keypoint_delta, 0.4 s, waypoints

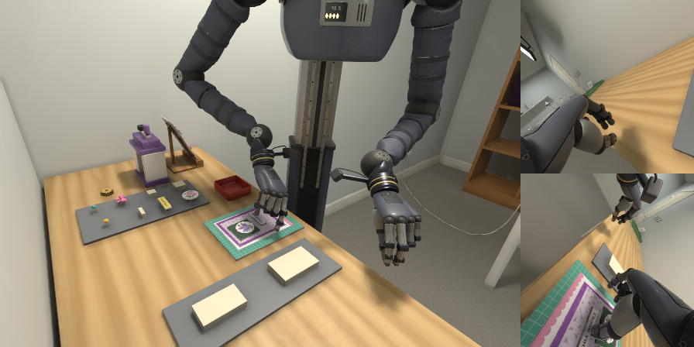R 29 438 612, -24 94 -26, 58 -7 -81, 51, tips 15 2 124, 15 92 125, 6 44 74, -10 40 66, -21 39 60. L 272 403 439, 1 88 -48, 4 48 88, 13, tips 15 -33 125, 24 -60 126, 6 -60 125, -10 -41 66, -21 -39 60. Base. Camera 477, 1 45 89, 100 -2 0

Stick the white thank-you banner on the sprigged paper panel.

R500513499498500503503499495t500500500i500500500m500500500r500500499l500500500 L500500500500502504499498497t500501500m500500500l500500500 B500500500
